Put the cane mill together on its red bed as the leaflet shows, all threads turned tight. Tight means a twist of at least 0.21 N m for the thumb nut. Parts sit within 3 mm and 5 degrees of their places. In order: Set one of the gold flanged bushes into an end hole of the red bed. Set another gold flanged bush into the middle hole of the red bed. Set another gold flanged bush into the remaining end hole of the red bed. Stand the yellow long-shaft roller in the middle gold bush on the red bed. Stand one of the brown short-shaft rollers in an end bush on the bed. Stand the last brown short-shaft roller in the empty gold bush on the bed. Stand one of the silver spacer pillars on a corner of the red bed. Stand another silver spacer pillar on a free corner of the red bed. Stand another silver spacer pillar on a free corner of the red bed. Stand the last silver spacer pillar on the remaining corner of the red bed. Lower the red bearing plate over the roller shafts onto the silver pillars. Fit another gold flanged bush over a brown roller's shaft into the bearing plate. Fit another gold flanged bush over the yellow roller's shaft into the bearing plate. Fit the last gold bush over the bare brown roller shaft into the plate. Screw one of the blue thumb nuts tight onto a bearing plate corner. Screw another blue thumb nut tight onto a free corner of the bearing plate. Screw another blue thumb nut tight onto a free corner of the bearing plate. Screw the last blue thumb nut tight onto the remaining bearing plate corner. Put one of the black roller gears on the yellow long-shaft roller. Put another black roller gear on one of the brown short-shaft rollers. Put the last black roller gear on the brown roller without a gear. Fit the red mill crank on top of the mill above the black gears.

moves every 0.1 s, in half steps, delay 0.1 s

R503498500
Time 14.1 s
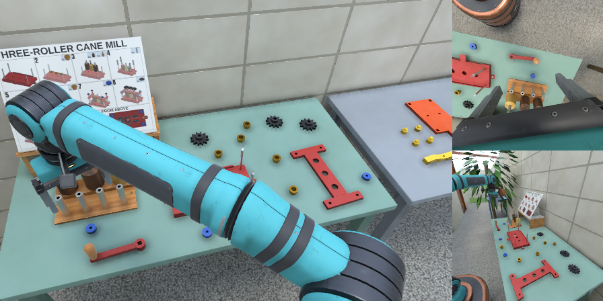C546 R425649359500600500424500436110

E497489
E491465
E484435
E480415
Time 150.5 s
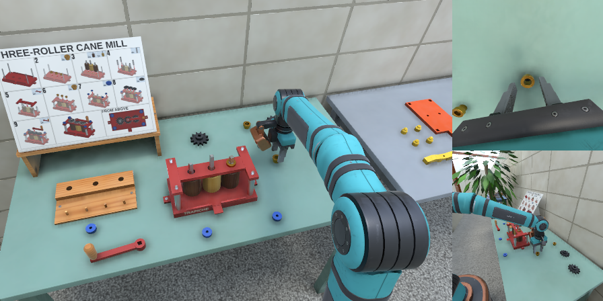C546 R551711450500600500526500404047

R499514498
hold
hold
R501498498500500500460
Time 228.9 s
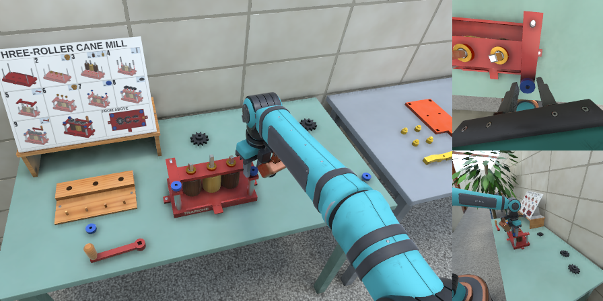C546 R525686410499600500581500558037

R501498499501364499500
R500498497500356500500
R501498497500354500500
R501498498500352500500
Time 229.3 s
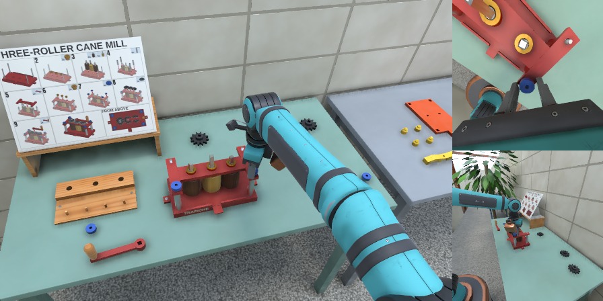C546 R525686410500600500525500597037

R500498498502352500500
R500496498500352500500
R499496497500352500500
R501498498500352500500
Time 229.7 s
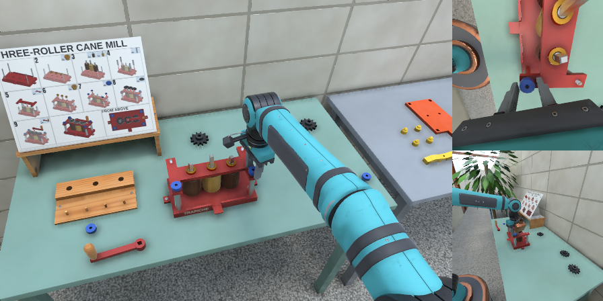C546 R525686410500600500445500583037

R500498497501352501500
R501498497501352502500
R501498497501352502500
R502498498500352500500
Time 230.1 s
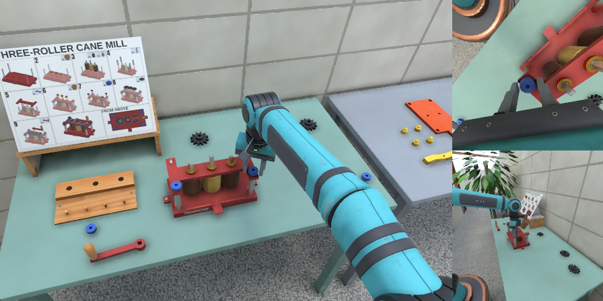C546 R525686410500600499401500515037

R502498498500352500500
R501498498500352500500
R501496498500352500500
R500496497500352500500
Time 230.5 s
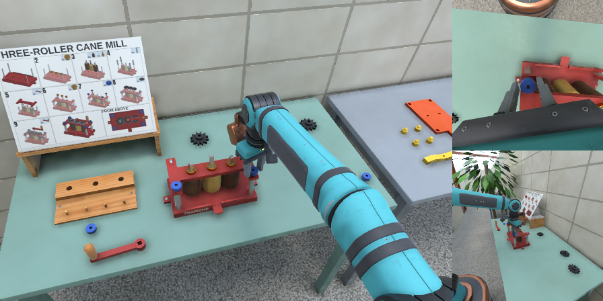C546 R525686410500600499423500436037

R500498497500352500500
R499498498500352500500
R500498500500352500500
R500498498500352500500
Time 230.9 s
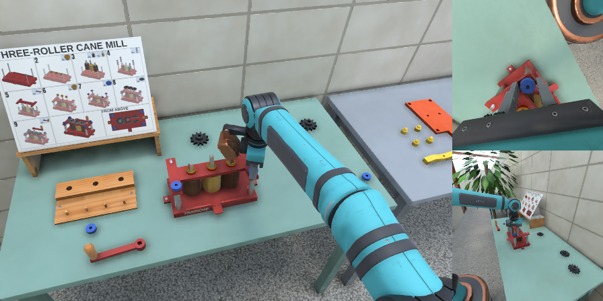C546 R525686409501600500496500400037

R500498498500352500500
R501498498500352500500
R501498498500352500500
R501498499500356500500
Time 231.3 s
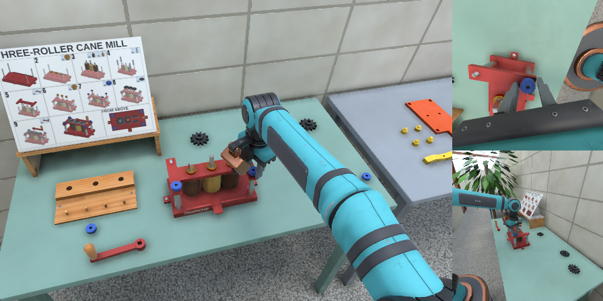C546 R525686410500600501571500430037

R501498497499376498500
R501498497499406498463
R500498498500462500500
R502498498500518500500
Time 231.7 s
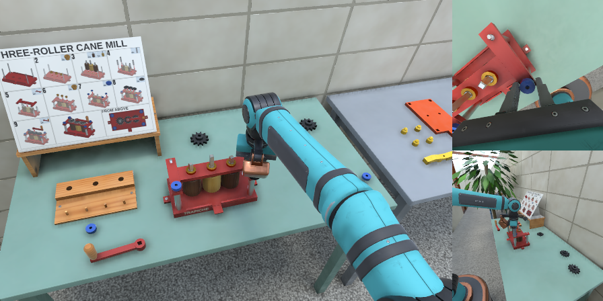C546 R525686410500600501600500495029

R502498498500576500500
R502498498500614500500
R502498498500638500500
R501498497500646500500
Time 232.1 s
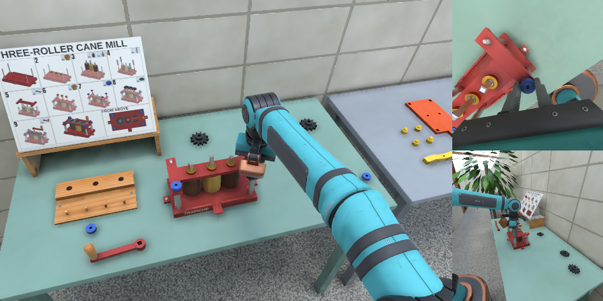C546 R525686410500600501595500470028

R501498497500648500500
R500498497500648500500
R501498498500648500500
R501498498500648500500
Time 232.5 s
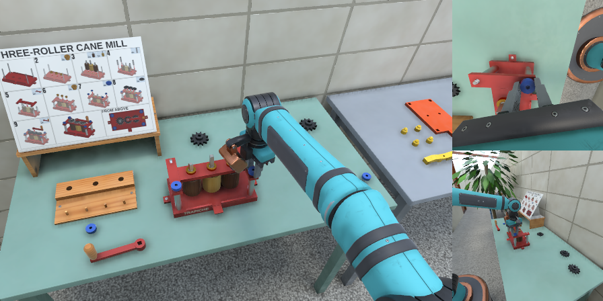C546 R525686409501600500542500409028

R500498498500648500500
R500498500500648500500
R500498500500648500500
R500498500500648500500
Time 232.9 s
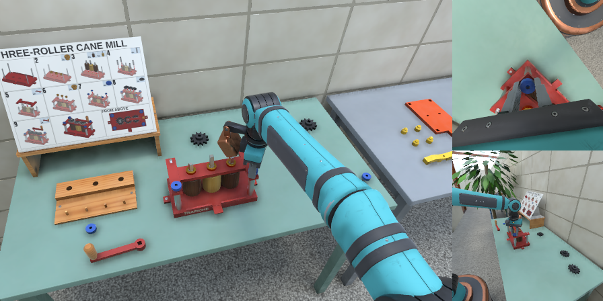C546 R525686409501600499461500408028

R500498500500648500500
R500498500500648500500
R500498500502648501500
R500498500503648499500
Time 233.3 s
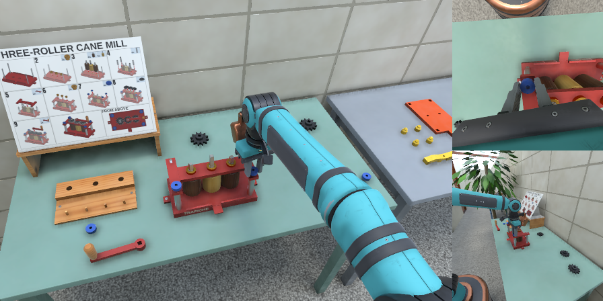C546 R525686409500600499406500467028

R502498500502650498500
R502498502502650500500
R502498501502648499500
R503498501502648499500
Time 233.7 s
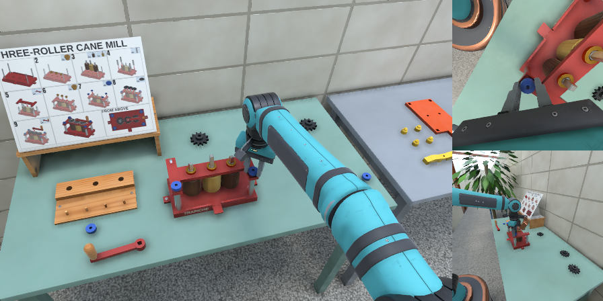C546 R525686409499600499413500549028

R503498500502648499500
R503498500501648498500
R502498501501648498500
R502498500500648498500
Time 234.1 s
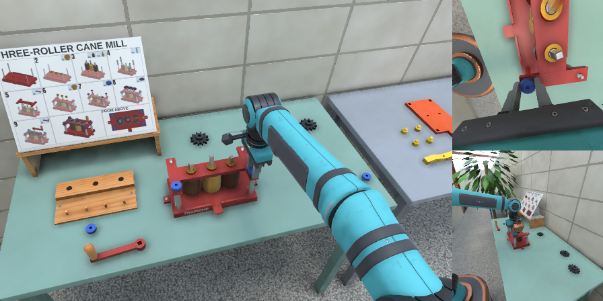C546 R525686409499600500477500597028

R502498500500646498500
R504498499500642498500
R504498498500624500500
R503498498500600500500
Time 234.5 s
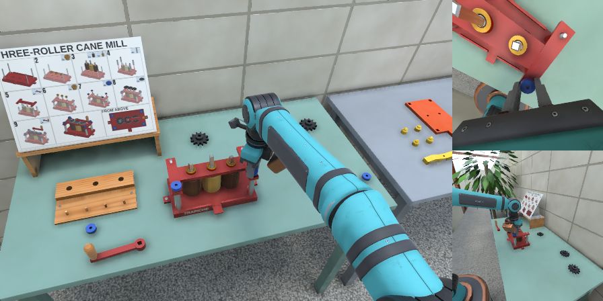C546 R525686410499600500556500583028

R503498497500564500500
hold
hold
hold
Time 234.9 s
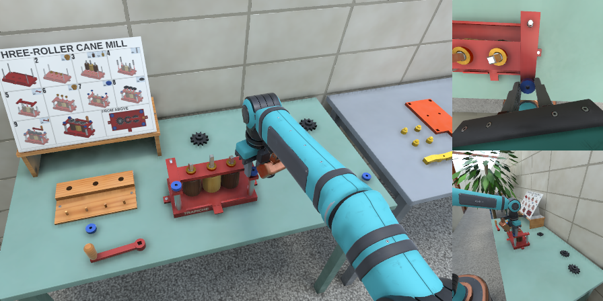C546 R525686410500600501587500550028

hold
R501498498500500500500
hold
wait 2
R501498498500478500510
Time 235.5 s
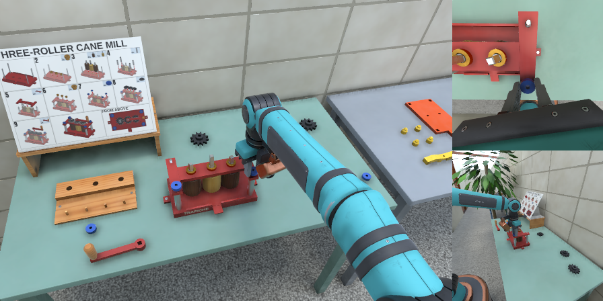C546 R525686410500600501588500548028

R501498498500452500509
R501496498500416500500
R501496498500390500500
R503496497500372500500
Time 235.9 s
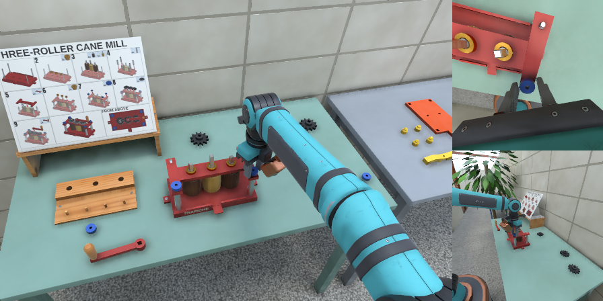C546 R525686410500600500570500572037

R500498497500366500500
R501498497500362500500
R499498498500362500500
R500498498502362500500
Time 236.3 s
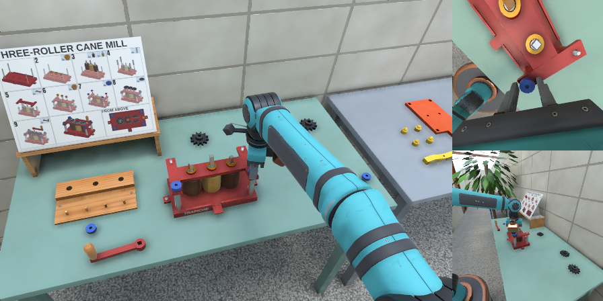C546 R525686410500600500502500600037

R500498498502362500500
R501498498502362501500
R501498498500362500500
R501498498500362500500
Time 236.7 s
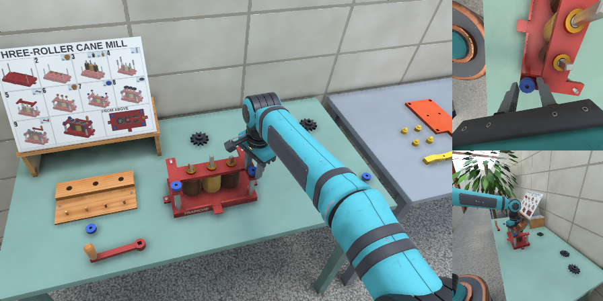C546 R525686410500600500431500572037

R500498497500362500500
R501498497500360500500
R501496497500360500500
R502496498500362500500
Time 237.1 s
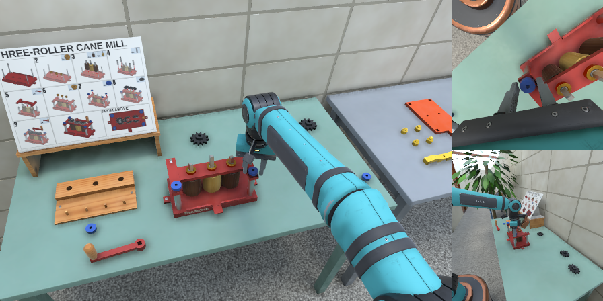C546 R525686410500600499400500502037

R500498498500362502500
R501498498499362502500
R501498498500362500500
R501498498500362500500
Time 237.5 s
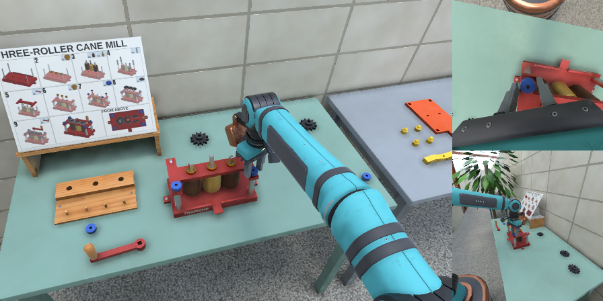C546 R525686410500600499428500431037

R500498497500362500500
R501498497500362500500
R499498498500362500500
R500498498500362500500
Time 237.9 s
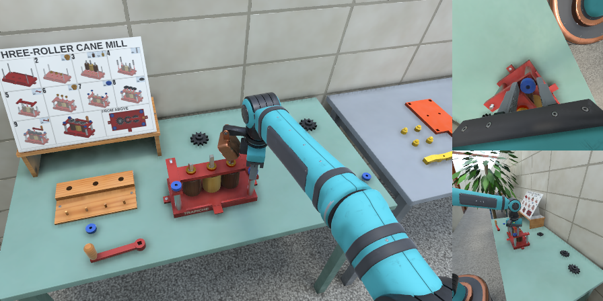C546 R525686410501600500497500400037

R500498498500362500500
R501498498500362500500
R501496498500362500500
R501496498500362500500
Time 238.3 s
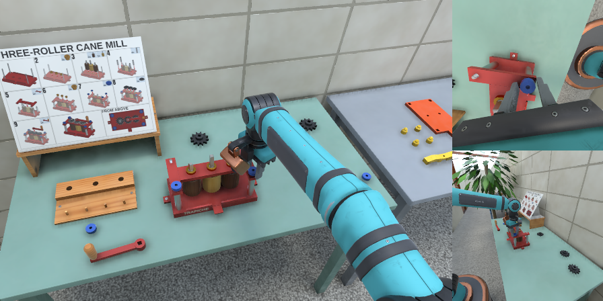C546 R525686410500600501568500427037

R500498497500364500500
R501498497500382500500
R499498498500412500463
R500498498500466500500
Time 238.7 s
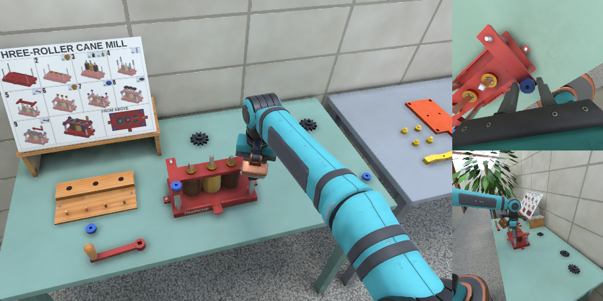C546 R525686410500600501600500491035

R502498498500522498500
R502498498500576498500
R502498498500614500500
R502498498500636500500
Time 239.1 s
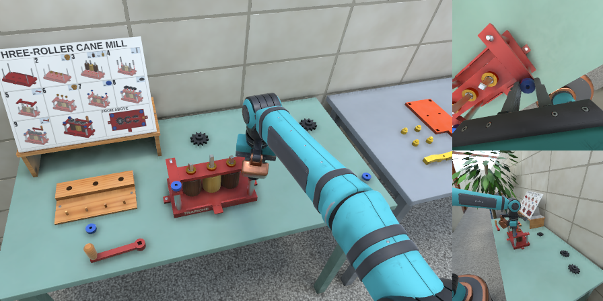C546 R525686410500600501598500479028

R501498497498646501500
R501498497498648501500
R502498499500648500500
R501498498500648500500
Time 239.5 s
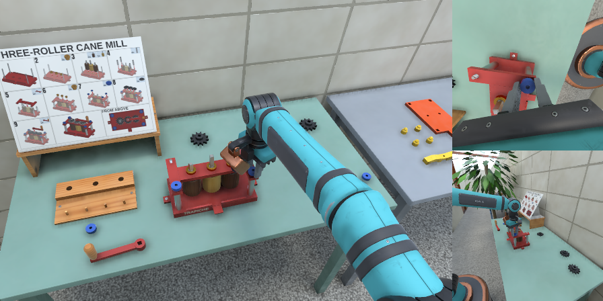C546 R525686409500600501552500414028

R501498498500648500500
R500498498500648500500
R500498498500648500500
R500498500500648500500
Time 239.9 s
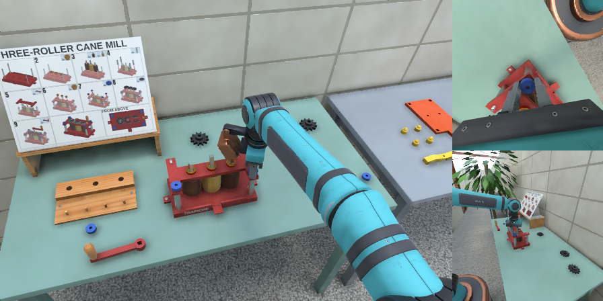C546 R525686409501600500461500408028

R500498500500648500500
R500498500500648500500
R500498500500648500500
R500498500500648500500
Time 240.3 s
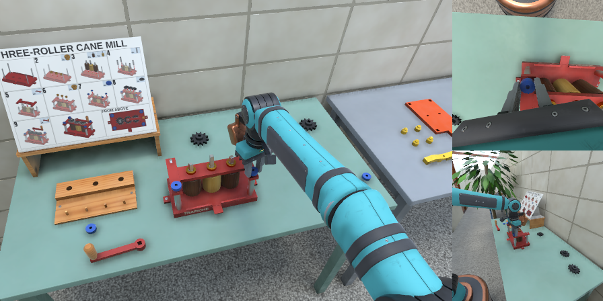C546 R525686409501600500410500457028

R500498500500650500500
R502498500500650500500
R502498500500648500500
R502498499502648499500
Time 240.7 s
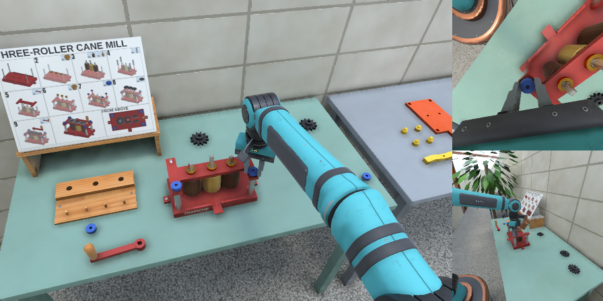C546 R525686409500600499408500539028

R503498501502648499500
R503498500502648499500
R503498500501648498500
R502498501501648498500
